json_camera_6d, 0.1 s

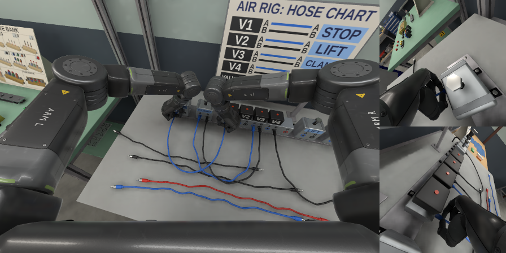R 157 5 653, -17 55 82, 95 32 -1, 0, tips 17 38 107, 19 54 108, 7 45 63, -10 43 56, -22 42 51. L -69 -42 688, 16 62 77, 97 4 -23, 0, tips 17 -39 106, 19 -54 108, 7 -45 62, -10 -42 56, -22 -42 51. Base. Head 0 54. Camera 1427, 0 -58 -81
{"right": {"position": [0.157, 0.005, 0.653], "rotation": [0.270, -0.774, 0.573, 0.947, 0.321, -0.012], "gripper": 0.000, "thumb": [0.017, 0.038, 0.107], "index": [0.019, 0.054, 0.108], "middle": [0.007, 0.045, 0.063], "ring": [-0.010, 0.043, 0.056], "little": [-0.022, 0.042, 0.051]}, "left": {"position": [-0.069, -0.042, 0.688], "rotation": [0.174, -0.782, 0.598, 0.972, 0.039, -0.233], "gripper": 0.000, "thumb": [0.017, -0.039, 0.106], "index": [0.019, -0.054, 0.108], "middle": [0.007, -0.045, 0.062], "ring": [-0.010, -0.042, 0.056], "little": [-0.022, -0.042, 0.051]}, "base": [0.000, 0.000, 0.000], "head": [-0.001, 0.944]}

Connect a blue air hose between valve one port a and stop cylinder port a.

{"right": {"position": [0.159, -0.002, 0.657], "rotation": [0.272, -0.776, 0.569, 0.946, 0.324, -0.011], "gripper": 0.000, "thumb": [0.021, 0.061, 0.090], "index": [0.024, 0.033, 0.092], "middle": [0.007, 0.045, 0.062], "ring": [-0.010, 0.043, 0.056], "little": [-0.021, 0.041, 0.051]}, "left": {"position": [-0.068, -0.048, 0.690], "rotation": [0.176, -0.787, 0.592, 0.971, 0.041, -0.235], "gripper": 0.000, "thumb": [0.021, -0.061, 0.090], "index": [0.024, -0.033, 0.092], "middle": [0.007, -0.045, 0.063], "ring": [-0.011, -0.042, 0.057], "little": [-0.021, -0.041, 0.051]}, "base": [0.000, 0.000, 0.000], "head": [-0.003, 0.943]}
